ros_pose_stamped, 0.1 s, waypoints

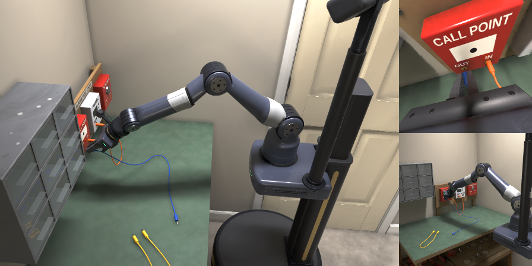R 815 145 199, 75 0 -66, 1 -100 0, 11. Base. Camera 367 1159 1065, 2 -80 -60, -100 -6 4
pose: {position: {x: 0.8145, y: 0.1449, z: 0.1995}, orientation: {x: 0.911, y: 0.003, z: 0.413, w: 0.001}}
gripper: {position: 0.0110}
base: {forward: 0.0000, left: 0.0000, turn_left: 0.000}

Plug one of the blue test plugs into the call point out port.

pose: {position: {x: 0.8277, y: 0.1447, z: 0.1995}, orientation: {x: 0.911, y: 0.005, z: 0.412, w: -0.001}}
gripper: {position: 0.0000}
base: {forward: 0.0000, left: 0.0003, turn_left: 0.000}
